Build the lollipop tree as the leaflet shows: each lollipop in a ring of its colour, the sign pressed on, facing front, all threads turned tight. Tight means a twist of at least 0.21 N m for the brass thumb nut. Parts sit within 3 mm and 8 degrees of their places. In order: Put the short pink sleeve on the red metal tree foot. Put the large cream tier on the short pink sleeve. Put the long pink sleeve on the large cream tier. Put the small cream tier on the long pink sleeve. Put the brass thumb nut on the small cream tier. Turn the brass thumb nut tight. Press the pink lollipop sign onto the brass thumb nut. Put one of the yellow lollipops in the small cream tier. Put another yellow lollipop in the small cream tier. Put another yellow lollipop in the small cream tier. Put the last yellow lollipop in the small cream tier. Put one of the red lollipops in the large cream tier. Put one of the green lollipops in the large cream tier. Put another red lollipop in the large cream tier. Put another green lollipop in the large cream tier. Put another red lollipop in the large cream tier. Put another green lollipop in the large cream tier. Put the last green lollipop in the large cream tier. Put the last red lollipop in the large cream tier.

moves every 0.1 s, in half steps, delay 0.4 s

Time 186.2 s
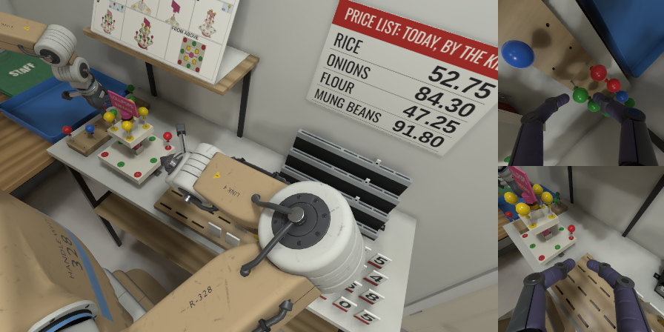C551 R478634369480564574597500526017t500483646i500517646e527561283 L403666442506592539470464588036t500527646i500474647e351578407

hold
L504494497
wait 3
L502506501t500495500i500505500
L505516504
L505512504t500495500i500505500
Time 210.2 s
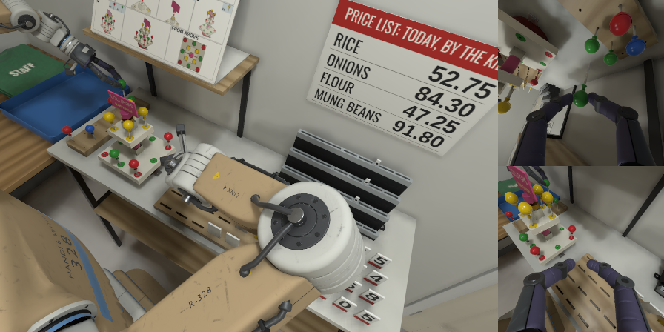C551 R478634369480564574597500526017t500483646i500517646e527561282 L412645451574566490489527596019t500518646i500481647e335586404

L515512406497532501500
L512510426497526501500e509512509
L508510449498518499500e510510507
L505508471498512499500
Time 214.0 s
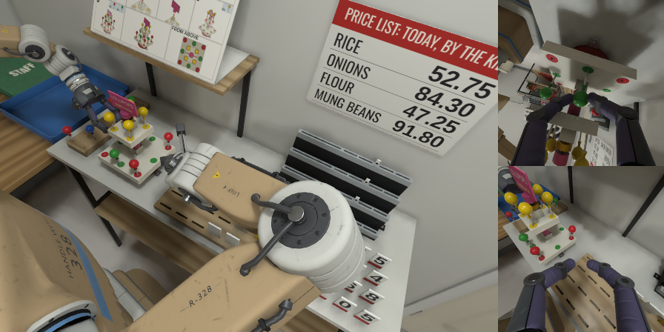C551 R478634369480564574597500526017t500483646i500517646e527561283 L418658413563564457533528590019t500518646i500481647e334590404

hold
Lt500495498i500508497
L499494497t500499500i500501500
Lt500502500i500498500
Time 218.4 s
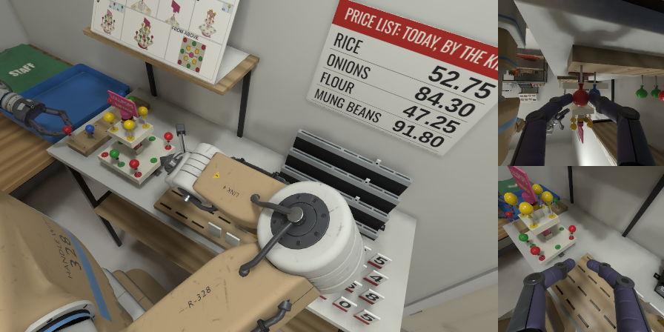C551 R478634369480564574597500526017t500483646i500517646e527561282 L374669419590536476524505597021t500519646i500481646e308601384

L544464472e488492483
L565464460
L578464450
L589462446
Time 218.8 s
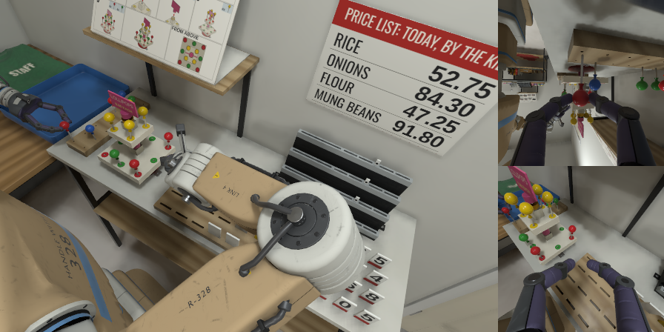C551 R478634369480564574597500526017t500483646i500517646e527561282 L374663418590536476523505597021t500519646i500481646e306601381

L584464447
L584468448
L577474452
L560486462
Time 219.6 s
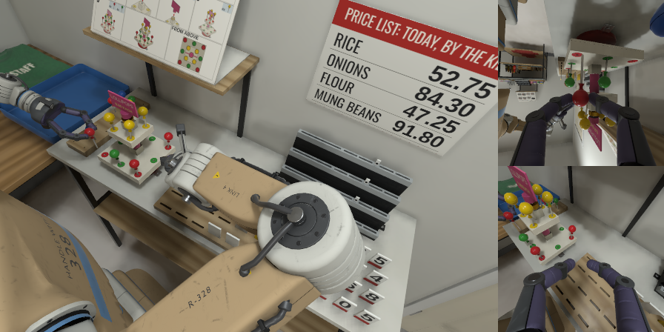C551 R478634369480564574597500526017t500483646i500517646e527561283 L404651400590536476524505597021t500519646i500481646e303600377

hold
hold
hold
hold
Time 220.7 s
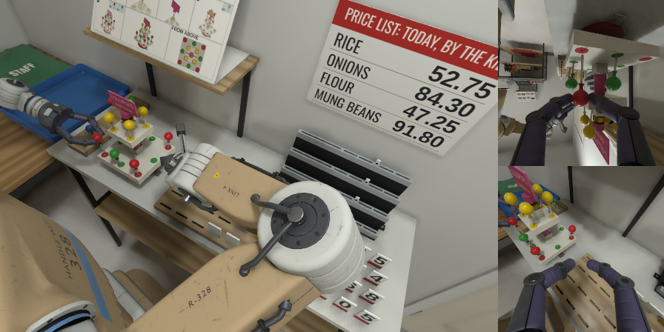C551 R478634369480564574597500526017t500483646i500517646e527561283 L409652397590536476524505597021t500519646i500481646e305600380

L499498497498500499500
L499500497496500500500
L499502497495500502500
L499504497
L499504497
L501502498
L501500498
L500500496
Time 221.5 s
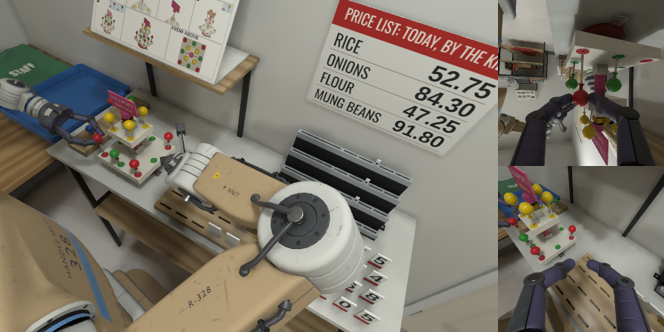C551 R478634369480564574597500526017t500483646i500517646e527561283 L409653397590535475524508597021t500519646i500481646e305600381

L500502496
L499506497
L501508498
L501508498
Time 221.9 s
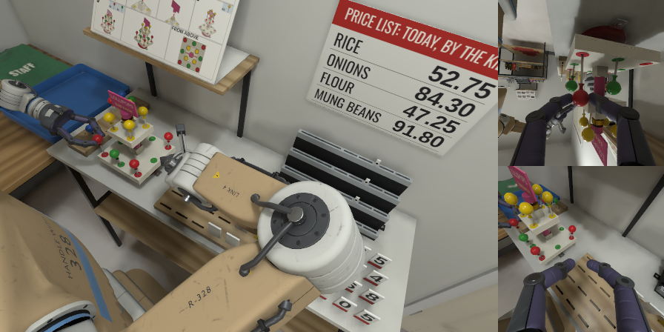C551 R478634369480564574597500526017t500483646i500517646e527561283 L409654397590536475524508597021t500519646i500481646e306600382

L501508498
L500510496
L500506496
hold
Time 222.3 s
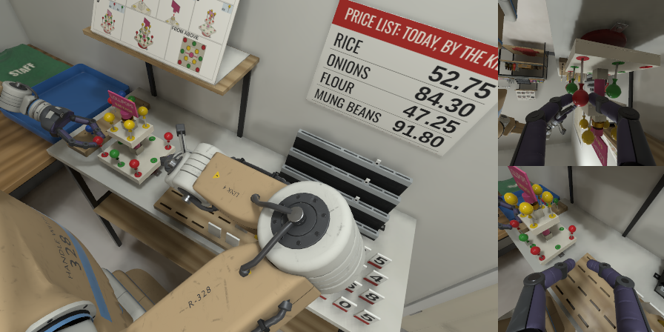C551 R478634369480564574597500526017t500483646i500517646e527561283 L409656397590536475524508597021t500519646i500481646e306600382

hold
hold
L499496497t500495499i500507498
L498496499t500501500i500501500
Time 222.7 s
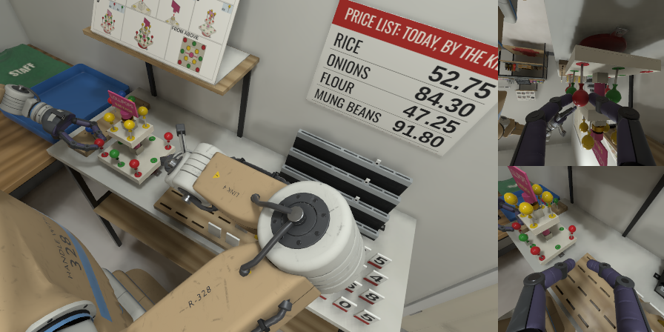C551 R478634369480564574597500526017t500483646i500517646e527561283 L409658397590536475524508597021t500519646i500481646e307600383

L498494499t500502500i500498500
L494494499t500504500i500496500
L480490504503498504500t500506500i500494500
L468486512507498508500
L470486521513500515500i500497500
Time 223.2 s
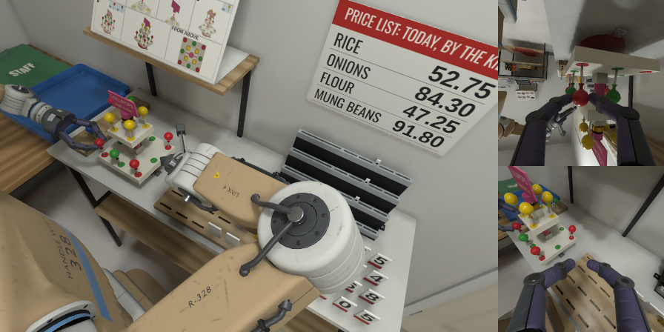C551 R478634369480564574597500526017t500483646i500517646e527561283 L409658397590536475524508597024t500520646i500480647e307600383

L479490532518500524500
L489494543522498528500
L496496547525498532500
L502500547525496532500
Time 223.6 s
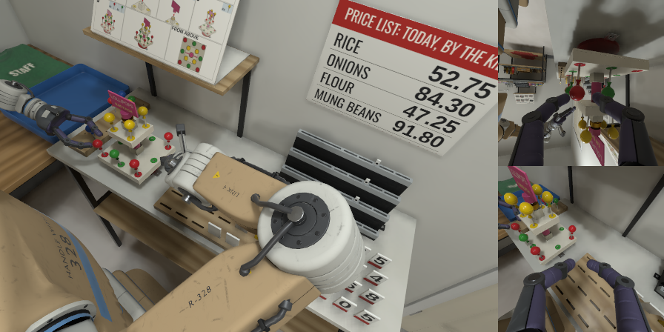C551 R478634369480564574597500526017t500483646i500517646e527561283 L404656400589540477522506597035t500526646i500474647e304600380

L507502547525496532500
L510502549527496532500
L512502550527496532500
L512502550527496532500
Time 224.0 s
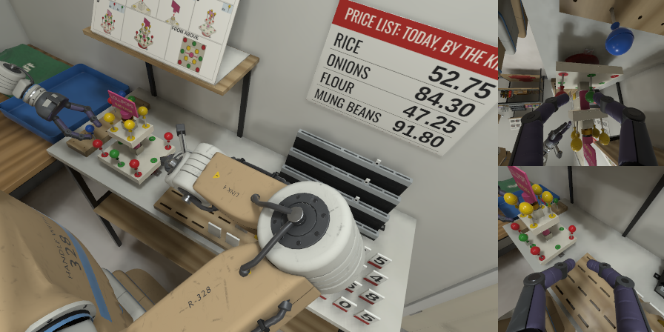C551 R478634369480564574597500526017t500483646i500517646e527561283 L402656409579559486521494598036t500527646i500474647e305598381

L513504548527496532500
L513504548527494532500
L511504547525494532500
L511504547525496532500
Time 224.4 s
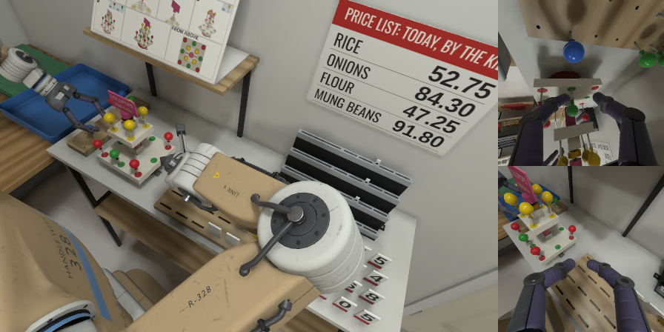C551 R478634369480564574597500526017t500483646i500517646e527561283 L403658420565576500522481596036t500527646i500474647e311596388

L513504548527496532500
L513504548527496532500e581474540
L513506548527496532500
L511508547525496532500
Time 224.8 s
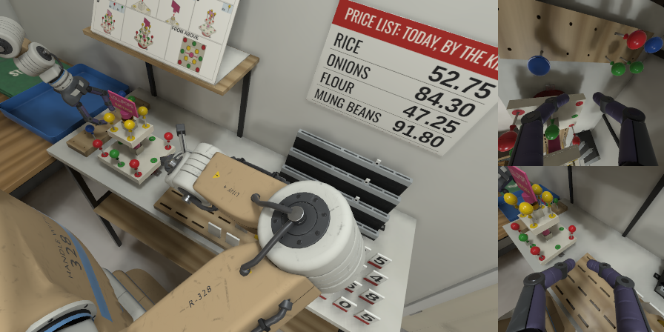C551 R478634369480564574597500526017t500483646i500517646e527561283 L405660431546587517524469592036t500527646i500474647e322593397

L509512542523496531500
L507514532519496525500
L507512523516496518500
L503510512510498511500
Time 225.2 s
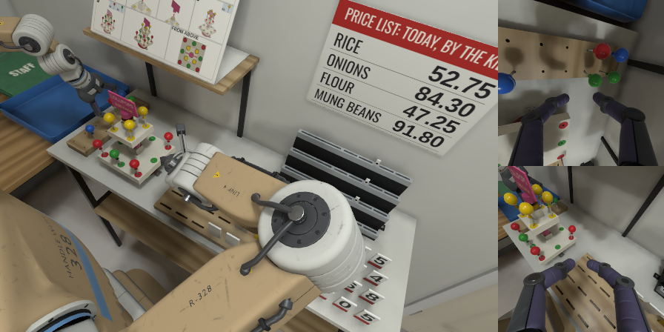C551 R478634369480564574597500526017t500483646i500517646e527561283 L408662442526590534530459586036t500527646i500474647e337589405

L502506505
L500504500504500502500
hold
hold
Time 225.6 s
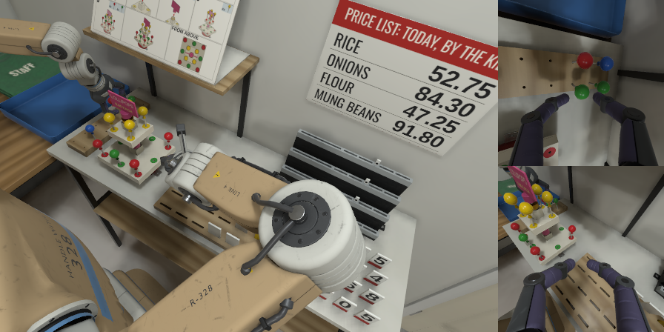C551 R478634369480564574597500526017t500483646i500517646e527561283 L409665450511588546535454581036t500527646i500474647e350588409

hold
L501506503t500494500i500506500
L500516509
L498512508t500494500
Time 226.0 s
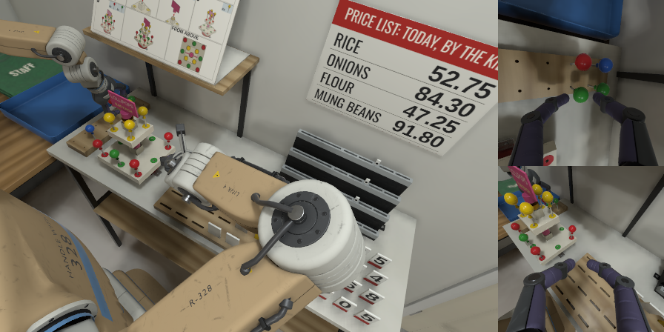C551 R478634369480564574597500526017t500483646i500517646e527561283 L409666450509587548536453580036t500527646i500474647e353588409

Lt500494500i500506500
Lt500494500i500506500
Lt500499500i500501500
Lt500496498i500506497
L502498496t500493497i500511496
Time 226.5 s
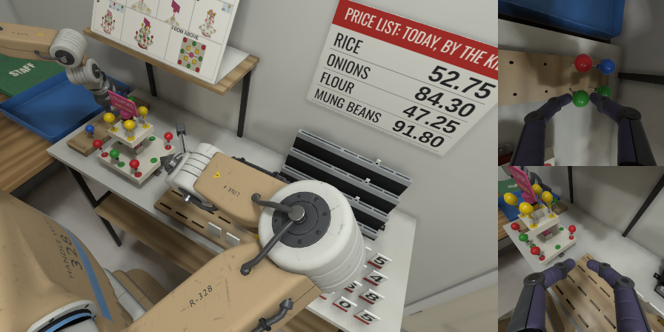C551 R478634369480564574597500526017t500483646i500517646e527561283 L409669452509588547536453580025t500521646i500479647e353590409

L502496496t500491496i500514494
L500484496
L500470496t500491497i500514495
L502464496
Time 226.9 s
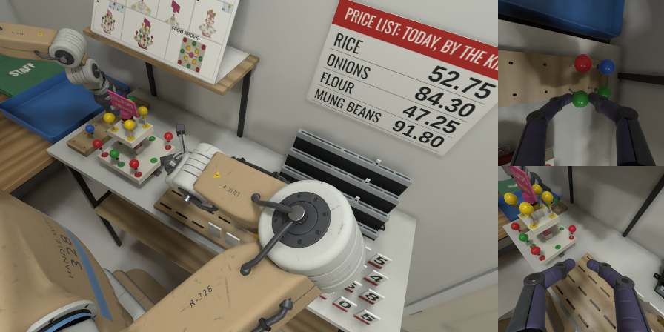C551 R478634369480564574597500526017t500483646i500517646e527561283 L409668452509587547536453580021t500519647i500480647e353590409

L508462497
L535458496504500495500
L564456495509500491500
L589454493510498487500e564474501
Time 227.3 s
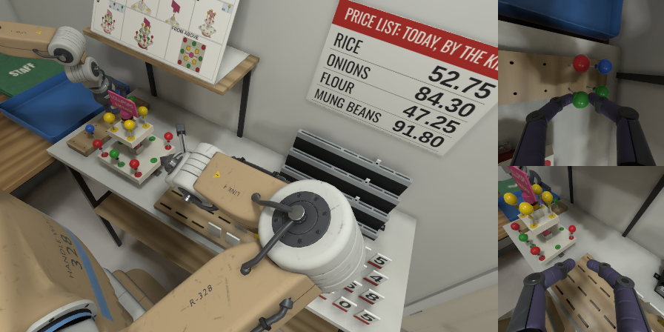C551 R478634369480564574597500526017t500483646i500517646e527561283 L409666452510587548536452580019t500518646i500482646e353589409

L600458489510498487500e579466497
L602464484511498490500e589472493
L598472479511498492500e593484490
L586482476509496495500e586490485
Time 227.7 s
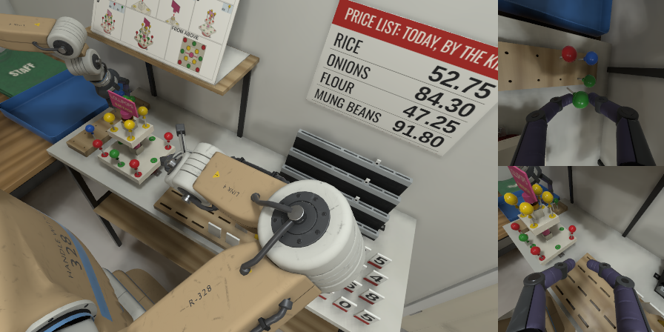C551 R478634369480564574597500526017t500483646i500517646e527561283 L416659452512586550534449579019t500518646i500482646e357585409

L572486474506496496500e577486481
L567488469506498496500e575486477
L568490463
L568492459
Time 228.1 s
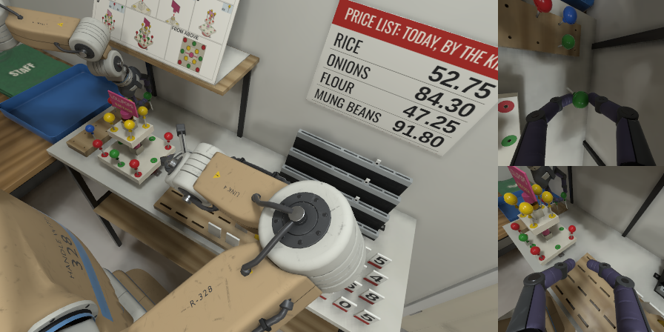C551 R478634369480564574597500526017t500483646i500517646e527561283 L436652449518581556529441576019t500518646i500482646e373580408

L565494455501500498500e569490466
L561492445497502496500e561484464
L554488432493504497500e548484467
L535482419486508496500e525472474
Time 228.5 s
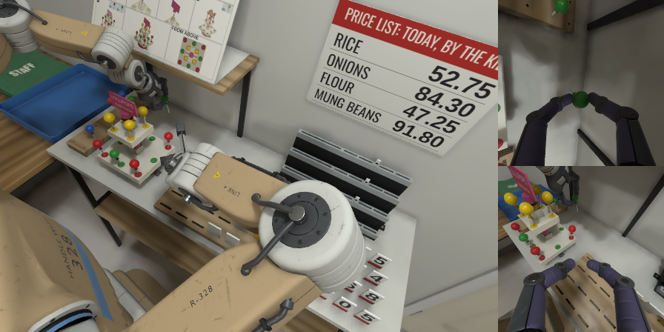C551 R478634369480564574597500526017t500483646i500517646e527561283 L451650444518578559526438574019t500518646i500482646e389577403

L515472412484512497500e501462483
L494452413478512499500e483444485
L481436418475510502500e473434483
L473442426478504505500e477432474
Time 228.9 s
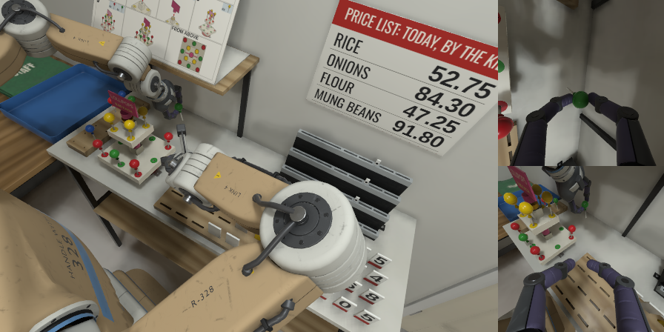C551 R479634369480564574597500526017t500483646i500517646e527561283 L464649433520579557526439575019t500518646i500482646e400574396

L468464430483498508500e491444467
L464498430490490511500e511460463
L456528429497482512500e529478461
L451552435504476515500e549492457
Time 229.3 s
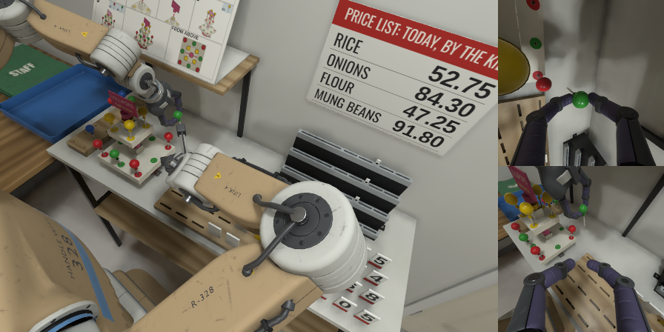C551 R478634369480564574597500526017t500483646i500517646e527561283 L465640415525586545531449580019t500518646i500482646e398563393

L450560446508474515500e561504454
L465548466509480513500
L476534480508484511500
L486520491506490507500
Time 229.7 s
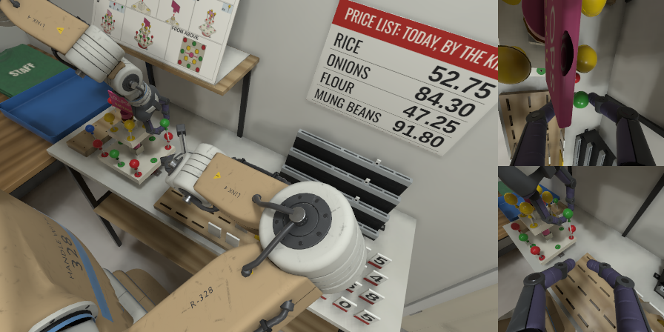C551 R478634369480564574597500526017t500483646i500517646e527561283 L458639401517590540529457585019t500518646i500482646e399554385

L493512497503494504500
hold
L496500498499498502500
hold
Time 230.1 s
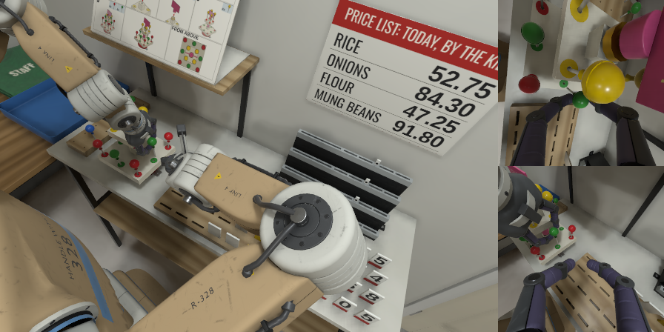C551 R479634369480564574597500526017t500483646i500517646e527561283 L450650394502588547520454586019t500518646i500482646e409555377

hold
L498496499
hold
hold
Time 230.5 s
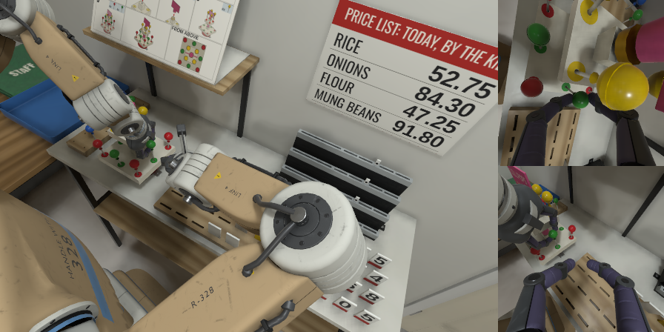C551 R479634369480564574597500526017t500483646i500517646e527561283 L449651393499588548519453586019t500518646i500482646e411557376

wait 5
L496500500
hold
L496498500
hold
hold
hold
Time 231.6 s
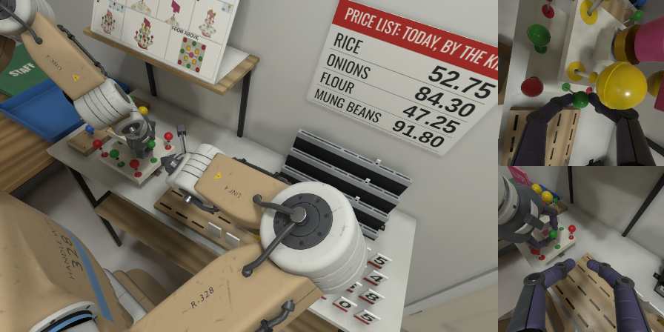C551 R479634369480564574597500526017t500483646i500517646e527561283 L449651393499588548519453586019t500518646i500482646e411557377

L496500498499500497500
L496502500498500495500
L496504500
L496504500
L496504498
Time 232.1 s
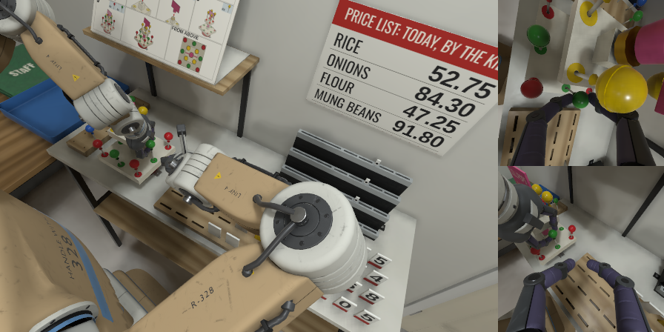C551 R479634369480564574597500526017t500483646i500517646e527561283 L449652394499588548519453586019t500518646i500482646e411557377

L499502497
L499502497
L498502499
L498506499
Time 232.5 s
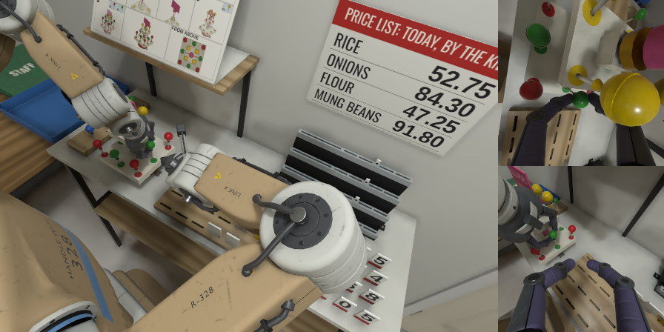C551 R479634369480564574597500526017t500483646i500517646e527561283 L448653394501588547518454587019t500518646i500482646e410557378

L498498499i500512496
hold
hold
hold
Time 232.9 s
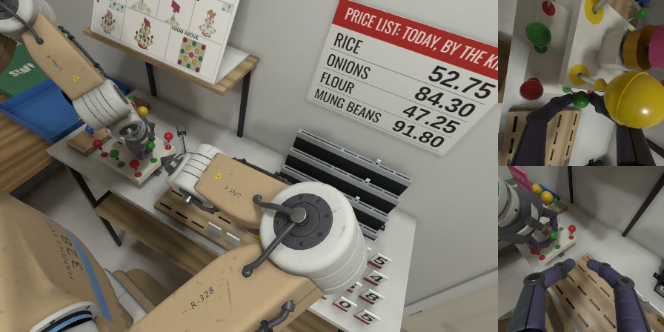C551 R479634369480564574597500526017t500483646i500517646e527561283 L448653394501588547518454587019t500518646i500482646e411558378

L496496498
hold
hold
hold
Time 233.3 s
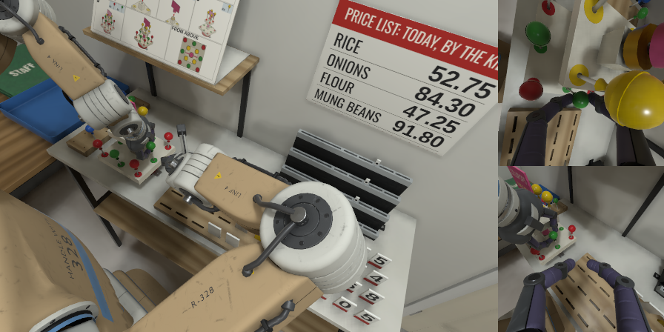C551 R479634369480564574597500526017t500483646i500517646e527561283 L448654394501588547518454587019t500518646i500482646e411558378

hold
hold
hold
hold
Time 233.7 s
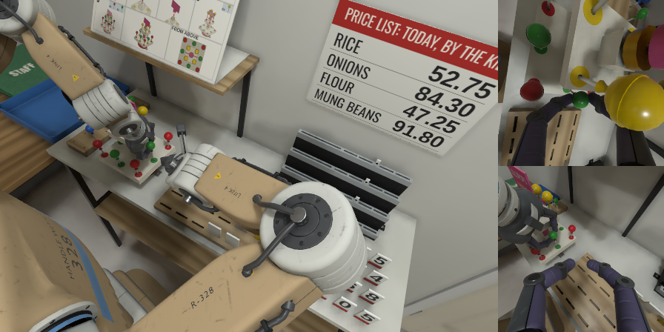C551 R479634369480564574597500526017t500483646i500517646e527561283 L448653394501588547518454587019t500518646i500482646e411558378

hold
hold
L498492499
L498488499
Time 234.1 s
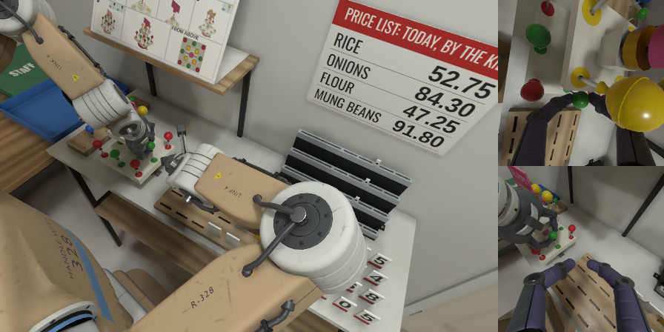C551 R479634369480564574597500526017t500483646i500517646e527561283 L448653394501588547518454587019t500518646i500482646e411558378

L498488499
hold
L496496498
hold
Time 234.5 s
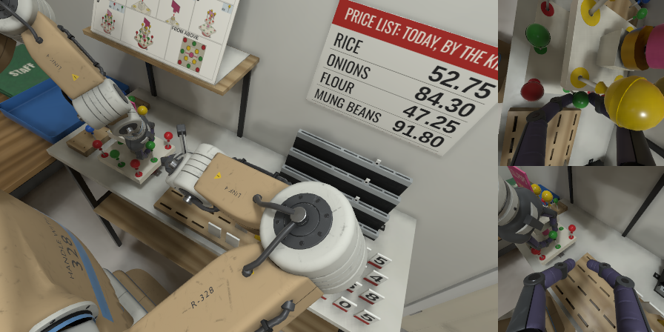C551 R479634369480564574597500526017t500483646i500517646e527561283 L448653394501588547518454587019t500518646i500482646e410558378

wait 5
L498498499501500498500
L498500499500500496500
L498502499498500495500
L497504501
L496504500
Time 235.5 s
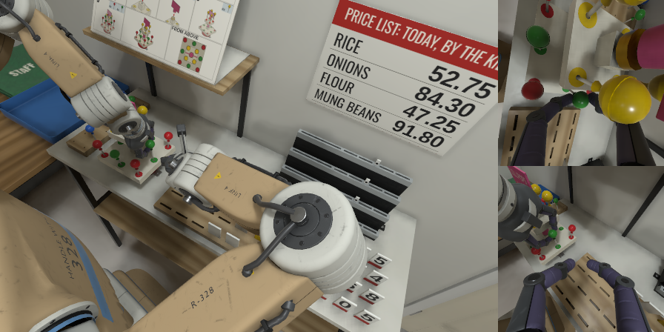C551 R479634369480564574597500526017t500483646i500517646e527561283 L448652394501588547518454587019t500518646i500482646e410557378

L496502498
L499502497
L499502497
L498504499
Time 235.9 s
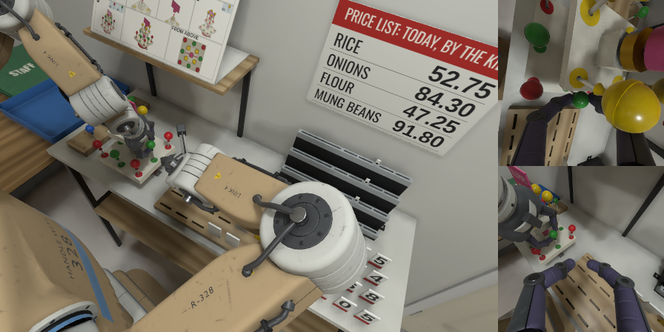C551 R479634369480564574597500526017t500483646i500517646e527561283 L448653394503589546516454587019t500518646i500482646e409557379

L496506498
L498508499
L498508499
L498508499
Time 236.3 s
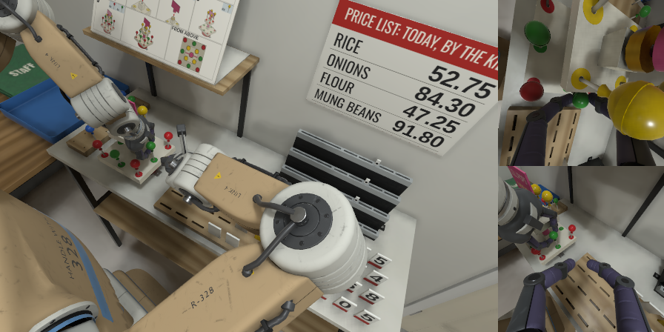C551 R479634369480564574597500526017t500483646i500517646e527561283 L448654394503589546516454587019t500518646i500482646e409558380

L496508498
L496506498
hold
hold
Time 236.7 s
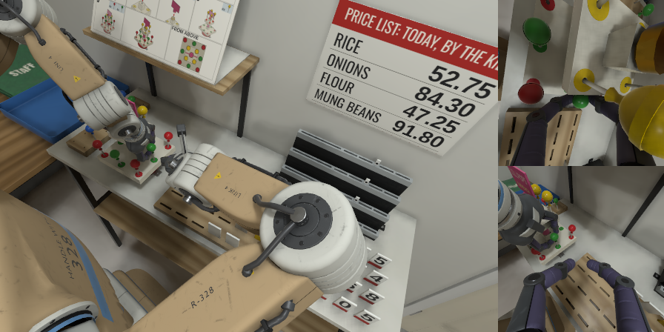C551 R479634369480564574597500526017t500483646i500517646e527561283 L448656394503589546516454587019t500518646i500482646e410559380

hold
Lt500495498i500506498
L499496497t500501500i500501500
L499494497t500502500i500498500
L498490495t500504500i500496500
L499472488499502497500t500507500i500493500
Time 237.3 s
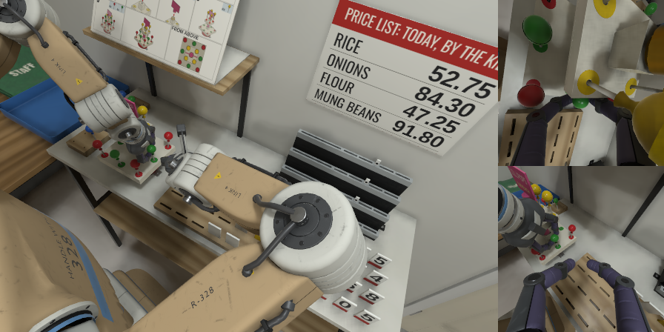C551 R479634369480564574597500526017t500483646i500517646e527561283 L448657394503589546516454587019t500518646i500482646e411560380

L500450485497504496500
L503420488494508493500i500497500
L504398497490512489500
L495388511488514483500e401440518
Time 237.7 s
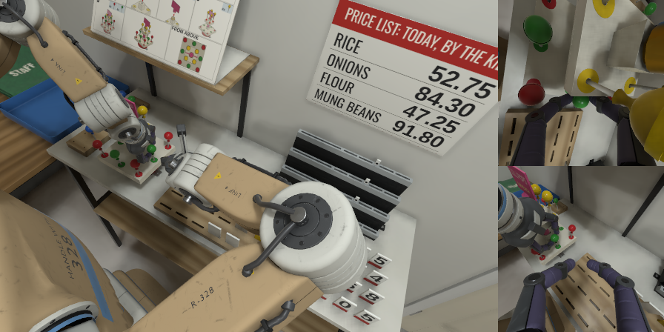C551 R479634369480564574597500526017t500483646i500517646e527561283 L448657394503589546516454587024t500521646i500479647e411560380

L482394520489514482500
L462410529490514480500
L442428535490512480500
L422452539492512479500
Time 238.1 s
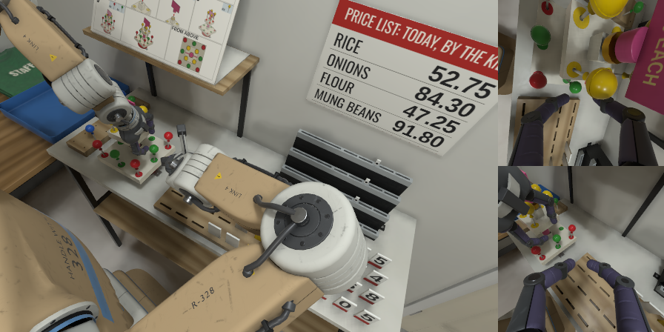C551 R479634369480564574597500526017t500483646i500517646e527561283 L450642392510590543519456588035t500526646i500474647e401551381

L412472543494512480500
L406494547497512479500
L409510548498510477500e349582522
L417528554500508476500
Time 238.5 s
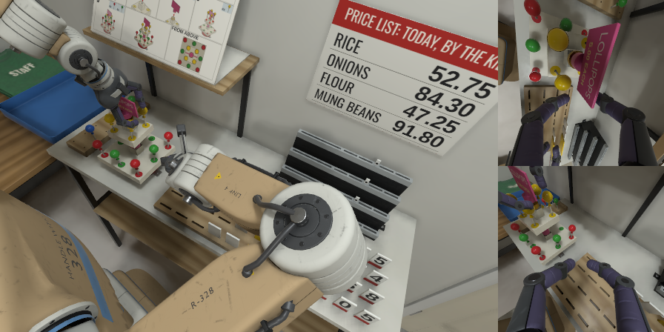C551 R479634369480564574597500526017t500483646i500517646e527561283 L443623397526590533522461589035t500527646i500474647e375544387

L433542559503508475500
L450558569504508473500
L466564577505506469500
L475568583507504470500
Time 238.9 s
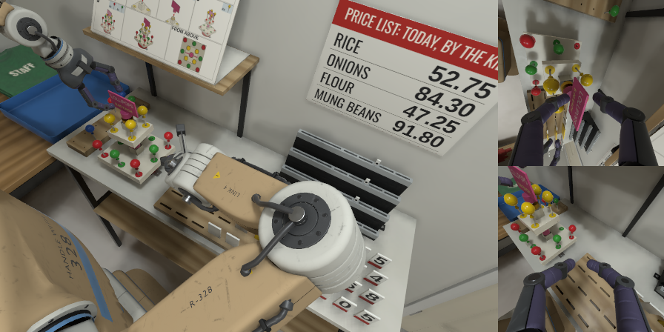C551 R478634369480564574597500526017t500483646i500517646e527561283 L426621407543586528523460589035t500527646i500474647e342556395

L480568586507504470500
L481570588508504468500
L481570588508504468500
Re499500502 L481574588508504468500e509524509
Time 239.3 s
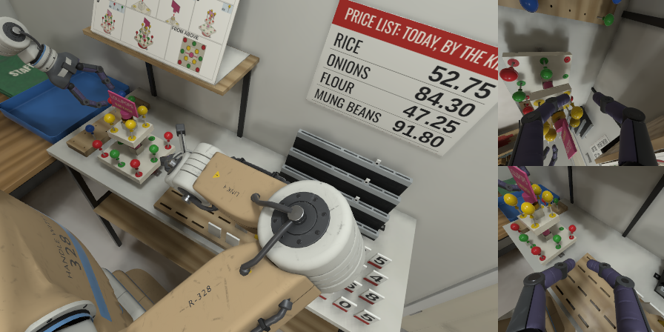C551 R478634369480564574597500526017t500483646i500517646e527561283 L415632421561575525520454587035t500527646i500474647e319582394

L483574589509504467500e534520527
L486574582511504467500e555532543
L491572575512504470500e571548551
L499558555509504476500
